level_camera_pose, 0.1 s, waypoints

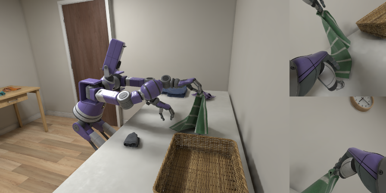R 330 314 1054, 67 68 -29, 63 -73 -26, 0, tips 16 44 124, 23 55 127, 6 44 122, -13 47 121. L 139 542 1171, 16 99 -3, -97 17 16, 39, tips 15 -20 124, 21 -74 126, 4 -74 125, -13 -75 122. Base. Camera 1393, -1 30 95, 100 5 0
R582578513567568471563427474000t500500500i500500500m500500500r500500500 L535635543516599497403517516039t500500500i500500500m500500500r500500500 B500500500

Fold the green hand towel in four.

R582580514567568471563427473000t505538477i496470485m498495497r500501500 L538640540512599500401512500038
